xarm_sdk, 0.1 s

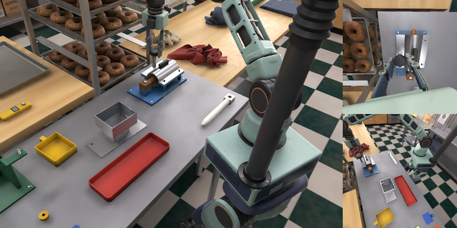R 666 31 150, 0 0 -100, -80 -60 0, 37. Base. Camera -369 606 822, 63 -41 -66, -52 -86 5
arm.set_servo_cartesian([666.2, 31.4, 149.7, -179.9, 0.2, -53.0])
arm.set_gripper_position(230)
base.move(0.0, 0.0, 0.0)

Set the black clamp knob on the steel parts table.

arm.set_servo_cartesian([664.1, 32.0, 149.7, -179.9, 0.2, -22.5])
arm.set_gripper_position(155)
base.move(-0.3, 0.1, 0.0)
